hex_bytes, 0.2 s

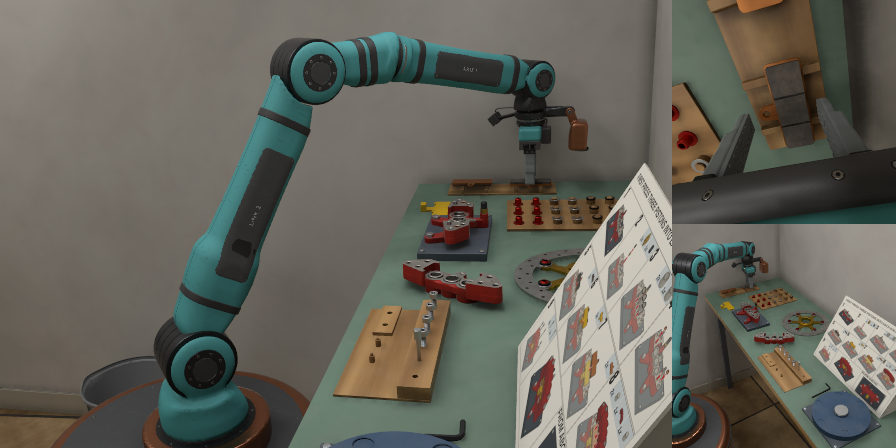R 418 466 1601, 0 100 0, 29 0 96, 63. Camera 505, -3 32 95, 100 9 0

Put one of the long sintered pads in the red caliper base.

8098078608008008006C8
